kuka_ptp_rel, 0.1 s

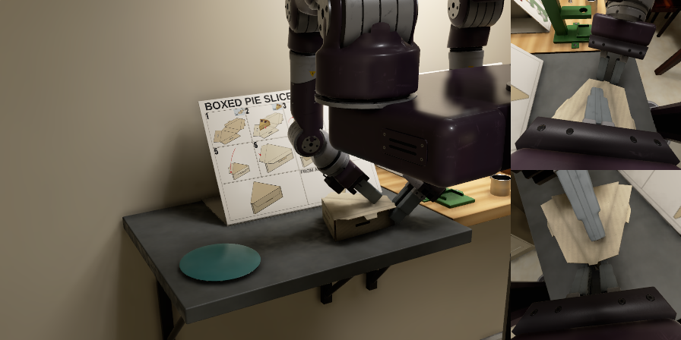R joints 21 61 52 73 99 42 -10, 378 -154 26, 26 61 -75, 92 -39 1, 19. L joints -22 73 21 75 94 45 5, 405 -116 69, -9 -72 -69, -96 24 -12, 0. Torso joints 921. Base. Camera -523 660 522, 84 -44 -31, -48 -88 -5

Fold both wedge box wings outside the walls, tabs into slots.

R: PTP_REL {A1 0.02, A2 0.19, A3 -0.06, A4 -0.15, A5 -0.05, A6 0.00, A7 0.05}
R: GRIP(14.6)
L: PTP_REL {A1 -0.22, A2 0.05, A3 -0.03, A4 -0.09, A5 0.14, A6 -0.05, A7 0.11}
